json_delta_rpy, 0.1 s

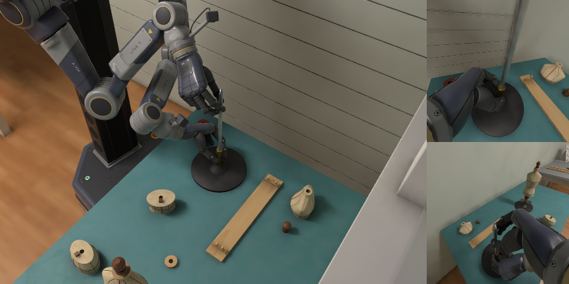R 508 22 268, 45 38 -81, 64 -77 0, 15, tips 15 32 124, 23 62 126, 6 62 125, -10 40 66, -22 39 60. L 508 24 61, 66 9 -75, 14 -99 0, 11, tips 15 -33 124, 24 -58 125, 6 -60 125, -10 -41 57, -21 -41 52. Base. Camera 1035 -482 989, -47 44 -77, 67 74 1

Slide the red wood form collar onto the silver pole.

{"left": {"grip": 0.00, "ring": {"ring_x": 0.4, "ring_y": -1.7, "ring_z": -0.7}, "little": {"little_x": -0.6, "little_y": -1.7, "little_z": -1.6}}}
